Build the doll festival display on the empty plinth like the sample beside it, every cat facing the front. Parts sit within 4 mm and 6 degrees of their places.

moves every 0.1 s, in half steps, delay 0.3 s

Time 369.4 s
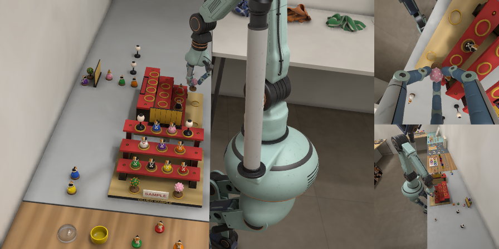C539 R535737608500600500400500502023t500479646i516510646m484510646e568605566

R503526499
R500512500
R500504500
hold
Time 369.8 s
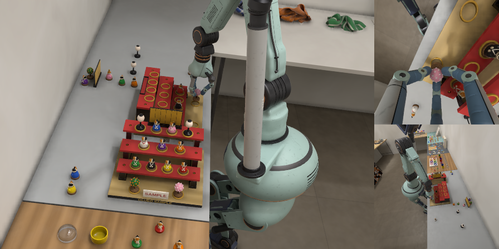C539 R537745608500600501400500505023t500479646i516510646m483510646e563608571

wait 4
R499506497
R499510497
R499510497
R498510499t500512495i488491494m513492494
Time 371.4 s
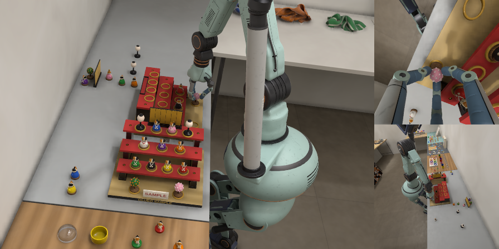C539 R537750608500600501400500505023t500479646i517510646m484510646e560610575

Rt500503499i497498499m503498499
Rt500499500i501501500m499501500
Rt500497500i503502500m497502500
Rt500495500i504502500m496502500
Rt500494500i506503500m494503500
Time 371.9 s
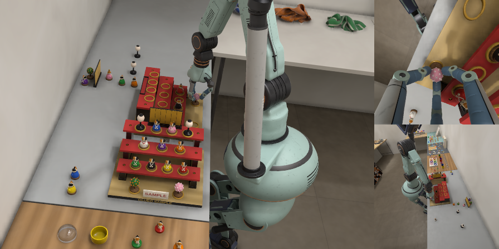C539 R537750608500600501400500505025t500479647i517510647m483510647e560610575

Rt500497500i504502500m496502500
hold
R500498500
R500490500
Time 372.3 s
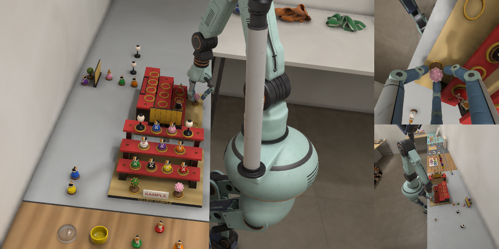C539 R537750608500600501400500505037t500472647i523513647m477513647e560610575

R500476500
R498458499
R492442499
R472428494500504500500
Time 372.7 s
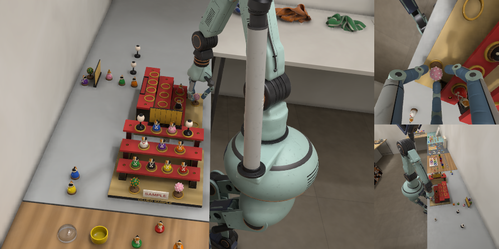C539 R537748608500600501400500505038t500473647i523514647m477514647e562609573

R448422488498510499500
R420434478498514499500
R398456469500518500500
R387468460500520500500
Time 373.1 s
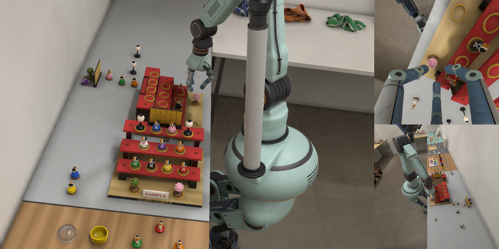C539 R531733607500600501400500509038t500473647i523514647m477514647e569605564

R384474450498520499500
R390482441497518501500
R392488433499518502500
R395496426499518502500
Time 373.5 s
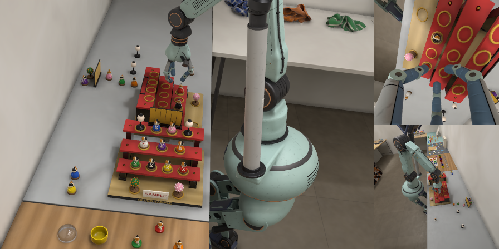C539 R508724598501600501403501523038t500473647i523514647m477514647e565606564

R397500421499518502500
R404504415499518502500
R410508411499518502500
R415512404499518502500
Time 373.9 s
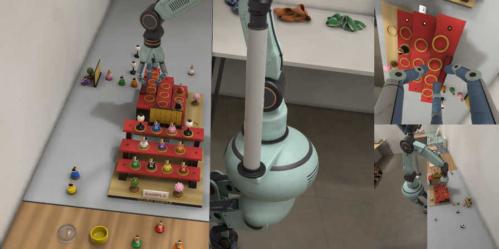C539 R485722583501600501407500536038t500473647i523514647m477514647e553610565

R419518400499516502500
R426522398497516501500
R432524394497516501500
R437526390499516502500
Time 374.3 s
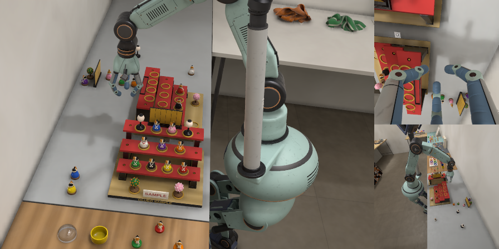C539 R466724562501600502412500548038t500473647i523514647m477514647e540616560

R442526388499516502500
R447526386499514502500
R454524384499514502500
R460524380497514501500
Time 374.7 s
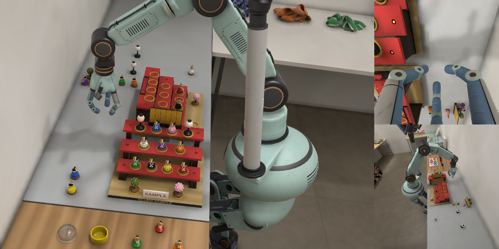C539 R452729539501600501419500558038t500473647i523514647m477514647e527625551

R466524378497514501500
R471522376499514502500
R475520378499514502500
R481520387499514502500
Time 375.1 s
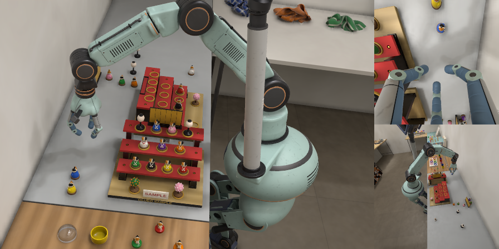C539 R443734513501600501425500567038t500473647i523514647m477514647e517636538

R488522401499512502500
R493528425499508502500
R494532447497504501500
R497532471498502499500
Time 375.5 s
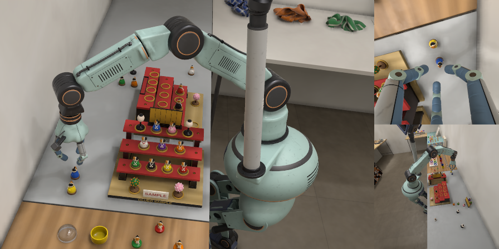C539 R439738489500600501433500574038t500473647i523514647m477514647e512647525

R500526489
R501518498
R500510500
R498504499
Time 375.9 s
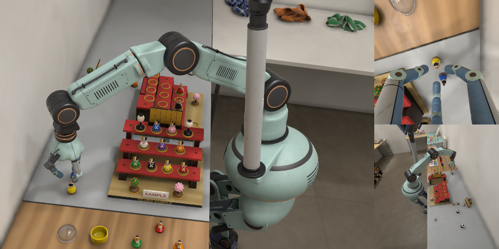C539 R438744481501600500434500575038t500473647i523514647m477514647e510654520

R500502500
hold
hold
hold
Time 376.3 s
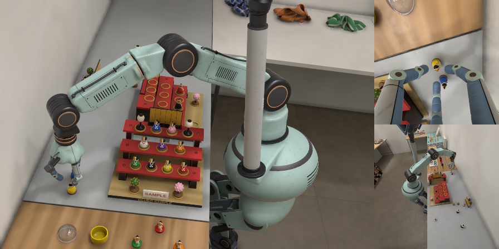C539 R438746481500600500434500575038t500473647i523514647m477514647e510655520

R499502502500508500500t500503499i497498499m503498499
R501508503499514502500t500506498i493495497m507496497
R501524503499512502500t500502499i498498499m502498499
R501536503500510500500t500499501i501501501m498501501
R501538503i503502502m497502502
